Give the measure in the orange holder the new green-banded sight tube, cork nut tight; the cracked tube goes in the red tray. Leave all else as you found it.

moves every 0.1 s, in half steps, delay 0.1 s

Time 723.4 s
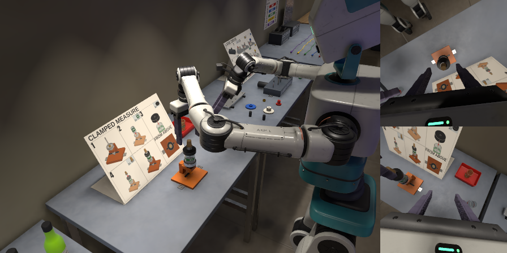C532 R519668543453588509519500598074e604635583 L492667494497600502425500434080e512614420

L475482454512466511500
L474494447512468511500
L473498449512468511500
L473498449512468511500
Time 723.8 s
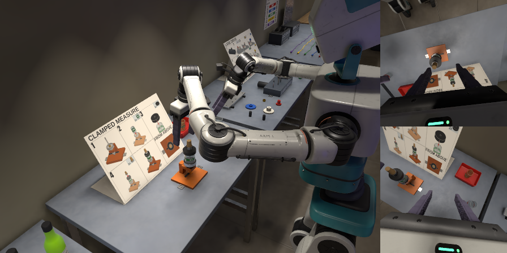C532 R519668543453588509519500598074e604635583 L487663485486599510444501417080e512615405

L474498447512468511500
L472500446512468511500
L472500446512468511500
L472500446512468511500
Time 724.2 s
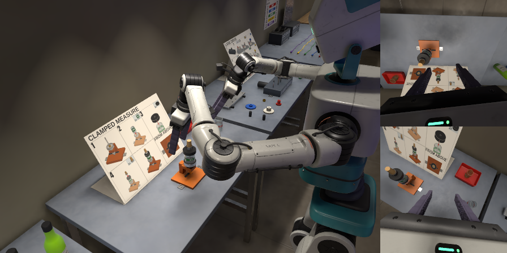C532 R519668543453588509519500598074e605635583 L480663472473595515468506405080e515617390

L472500446512468511500
L473500445512468511500
L474498447512468511500
L476498451510472510500
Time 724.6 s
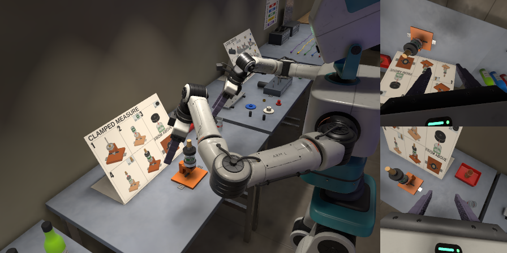C532 R519668543453588509519500598074e605635583 L475663461463591516489513401080e520619378

L480500457510476507500
L488500475504486505500
hold
L500500500500500500500
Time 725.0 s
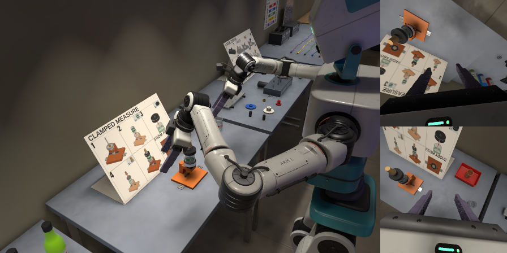C532 R519668543453588509519500598074e604635583 L471662454456588515502518402080e522619374

hold
L500500500
hold
hold
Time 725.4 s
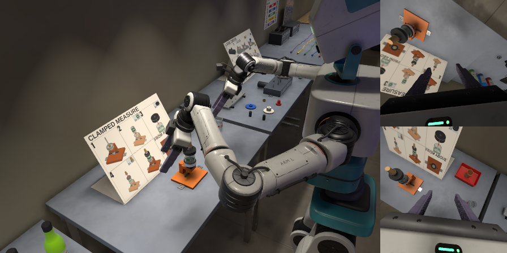C532 R519668543453588509519500598074e604635583 L471662454456588516502518402080e522619373

hold
L499500502
hold
hold
hold
